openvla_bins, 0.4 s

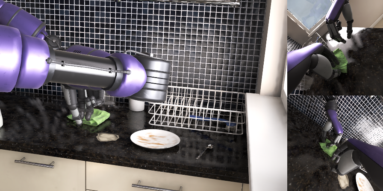R -259 91 1650, 2 90 43, 32 -41 85, 23, tips 26 57 218, 41 106 219, 11 106 219, -17 71 115, -37 69 105. L -305 72 1843, 4 97 23, -89 -7 45, 23, tips 27 -55 218, 42 -105 219, 11 -105 219, -17 -70 116, -38 -68 105. Camera 614, 4 -96 -27

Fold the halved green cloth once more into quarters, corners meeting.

128 128 128 128 128 128 35 128 128 128 128 128 128 128 128 128 128 128 128 128 128 128 130 128 127 128 128 128 13 128 123 128 128 133 128 128 132 129 128 128 128 128 128 128
